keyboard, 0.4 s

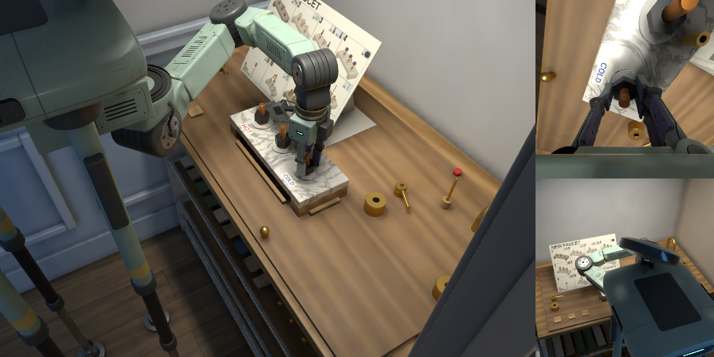R 85 739 734, 0 100 0, 56 0 83, 34. Base. Camera 838, 0 73 68, 100 0 0

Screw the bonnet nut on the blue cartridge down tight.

> w1 z14
